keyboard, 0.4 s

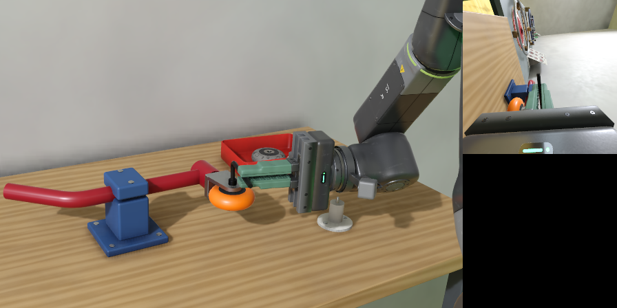R 36 338 756, -97 1 -25, -1 -100 0, 6. Base. Camera 476, 2 37 93, 100 -4 0

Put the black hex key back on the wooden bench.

> d10 r16 w21 i15 q2 x5
